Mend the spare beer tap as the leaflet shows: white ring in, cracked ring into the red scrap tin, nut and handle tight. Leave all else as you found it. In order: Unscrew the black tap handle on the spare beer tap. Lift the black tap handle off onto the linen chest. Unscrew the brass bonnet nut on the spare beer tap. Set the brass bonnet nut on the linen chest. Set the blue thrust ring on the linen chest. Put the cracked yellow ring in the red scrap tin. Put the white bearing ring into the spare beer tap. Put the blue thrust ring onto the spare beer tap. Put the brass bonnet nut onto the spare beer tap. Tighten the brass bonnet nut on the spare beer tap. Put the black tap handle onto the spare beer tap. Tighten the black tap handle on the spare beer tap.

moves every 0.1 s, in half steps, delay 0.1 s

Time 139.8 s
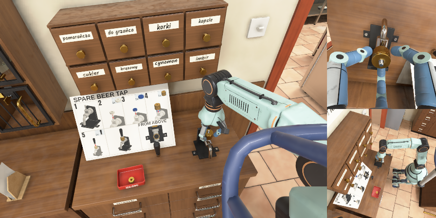C544 R535653367500600500400500509041t500472647i525514647m475514646e574583290

R500500500500390500500
R500500500502388501500
R500500500502388501500
R500500500501390498500
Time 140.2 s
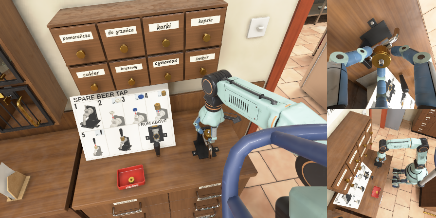C544 R535653367500600500426500432041t500472647i525514647m475514646e574583290

R500500500501390498500
R500500500500388500500
R500498500500396500500
R500500500500436500500
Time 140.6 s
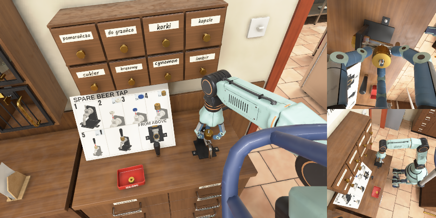C544 R535653367500600500501500400041t500472647i525514647m475514646e574583290

hold
R500500500500496500500
hold
hold
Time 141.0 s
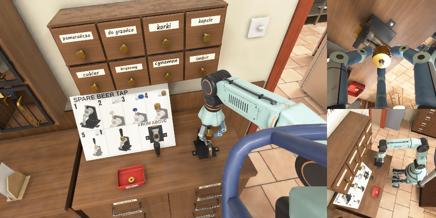C544 R535653367501600500529500404041t500472647i525514647m475514646e574583290

R500500500500502500500t500505500i495497500m504498500
R500500500500504500500
R500500500500506500500t500505500i495497500m504498500
R500500500500506500500t500505500i495497500m504498500
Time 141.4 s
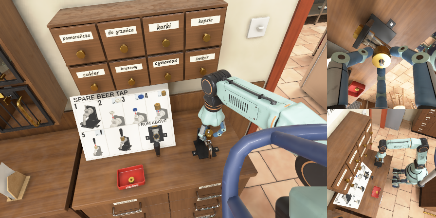C544 R535653367501600500528500404035t500475647i522513647m477513646e573583290

R500500500500508500500t500500499i499500499m504498500
R500500500500518500500t500503499i495497498m503499499
R500500500500554500500t500509496i488493494m510494495
R500500500500592500500t500512495i484491493m513492493
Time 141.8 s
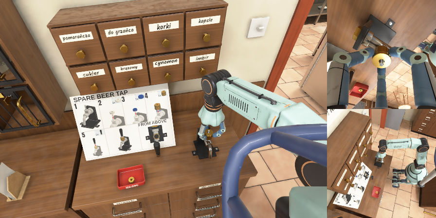C544 R535653367501600500520500402032t500476647i521512647m480512647e573583290

R500500500500608500500t500512495m513491493
R500500500500610500500t500513495i483492492m514490493
R500500500500612500500t500514494i481491490m516489491
R500500500500610500500t500515494i480490490m517488491
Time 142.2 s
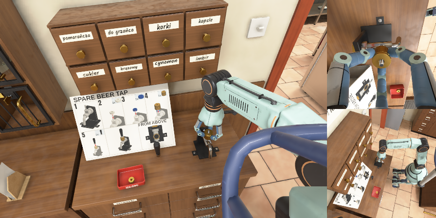C544 R535653367500600500448500415028t500478646i520510646m481512646e574583290

R500500500500610500500
R500500500500612500500
R500500500500612500500
R500500500500612500500
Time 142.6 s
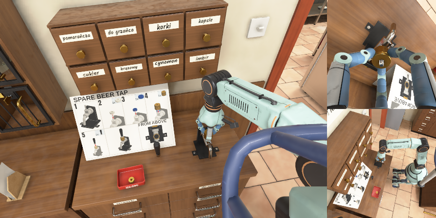C544 R535653367500600500402500480028t500478646i519511646m481511646e574583290

R500500500499612502500
R500500500499610502500
R500500500500612500500
R500500500500612500500
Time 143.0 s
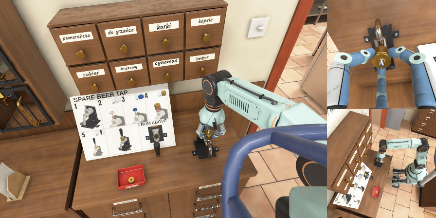C544 R535653367500600500420500559028t500478646i519511646m481511646e574583290

R500500500500612500500
R500500500500612500500
R500500500500610500500
R500500500499610502500
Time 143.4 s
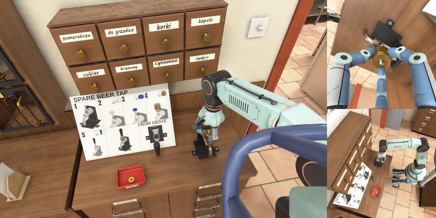C544 R535653367500600500491500600028t500478646i519511646m481511646e574583290

R500500500499610502500
R500500500500610500500
R500500500500612500500i481491490m517487490
R500500500500612500500
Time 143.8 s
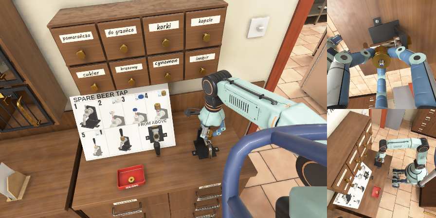C544 R535653367500600500567500575028t500478646i519511646m481511646e574583290

R500500500500610500500
R500500500500612500500
R500500500500612500500
R500500500500612500500
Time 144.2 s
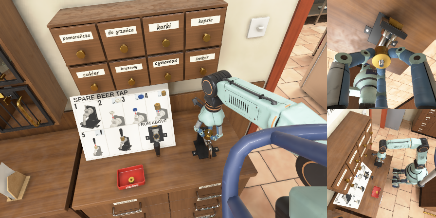C544 R535653367500600500600500500028t500478646i519511646m480511646e574583290

R500500500500610500500
R500500500500604500500
R500500500500566500500
R500500500500524500500
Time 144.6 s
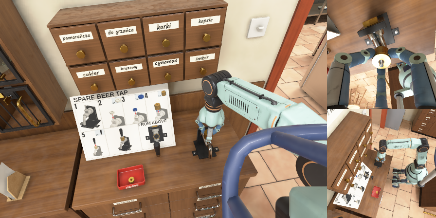C544 R535654367500600500569500428028t500478646i519511646m480511646e574583290

Rt500512495i484492493m515489492
Rt500510496i487493494m512491494
Rt500507497i490495496m509493496
R500500500500498500500t500503499i496498499m503498499
R498500499500494500500t500499500i501500500m499500500
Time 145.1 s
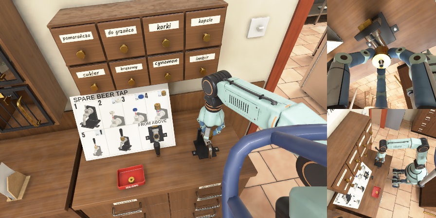C544 R535653367500600500561500421029t500478646i519511646m480511646e574583290

R498500499500488500500t500497500i503502500m498501500
R500500500500478500500t500496500i504502500m496502500
R500500500500444500500
R500500500500408500500m498501500
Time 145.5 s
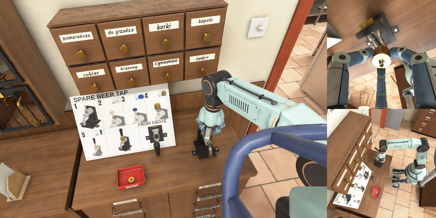C544 R535653367500600500568500427034t500475646i522513647m478512646e574583290

R500500500500394500500t500499500m499501500
R500500500500390500500t500499500i501501500
R500500500500390500500
R500500500500388500500t500499500
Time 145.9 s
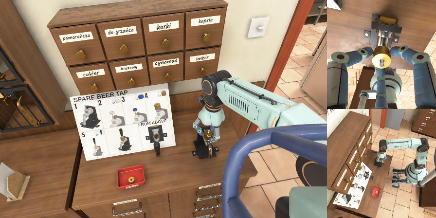C544 R535653367500600500600500492039t500473647i524514647m476513647e574583290

R500500500500388500500
R500500500500390500500
R500500500500390500500
R500500500500390500500
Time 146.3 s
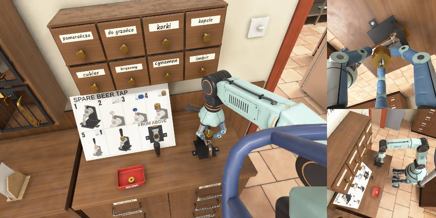C544 R535653367500600500572500569040t500472647i524514647m476514647e574583290

R500500500500390500500
R500500500500388500500
R500500500500388500500
R500500500500388500500
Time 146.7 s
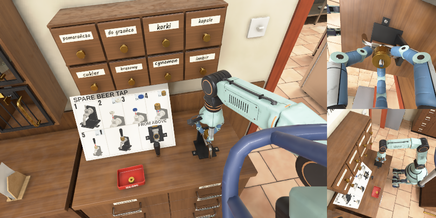C544 R535653367500600500498500600040t500472647i524514647m476514647e574583290

R500500500500388500500
R500500500500388500500
R500500500500390500500
R500500500500390500500
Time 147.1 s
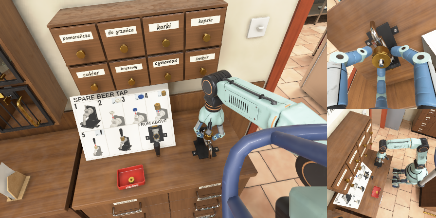C544 R535653367500600500424500566040t500472647i524514647m476514647e574583290

R500500500500390500500
R500500500502388501500
R500500500502390501500
R500500500500388500500
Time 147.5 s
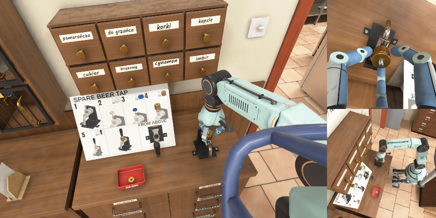C544 R535653367500600500401500489040t500472647i524515647m476514647e574583290

R500500500501388498500
R500500500500388500500
R500500500500390500500
R502500501502390501500
